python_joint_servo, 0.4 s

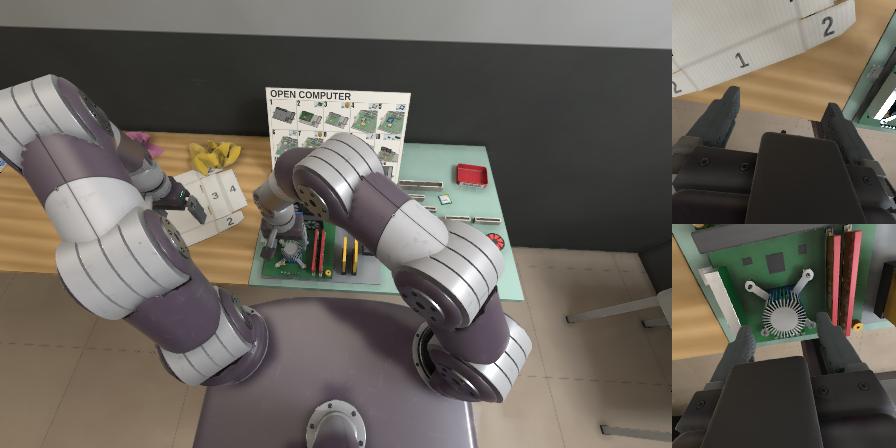R joints -51 38 30 79 0 33 51, 334 149 93, -1 -1 -100, 0 -100 1, 70. L joints 37 23 31 93 0 32 -37, 369 426 152, 1 0 -100, 0 -100 0, 94. Torso joints 806. Base. Camera 7 6 808, 48 2 -88, 5 -100 0
right.servo_j([-0.889, 0.664, 0.527, 1.374, 0.000, 0.584, 0.889])
right.gripper.move(0.070)
left.servo_j([0.653, 0.395, 0.545, 1.629, 0.002, 0.564, -0.654])
left.gripper.move(0.094)
torso.move(0.806)
base.move(0.000, 0.000, 0.000)

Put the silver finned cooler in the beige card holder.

right.servo_j([-0.889, 0.744, 0.545, 1.331, 0.001, 0.529, 0.888])
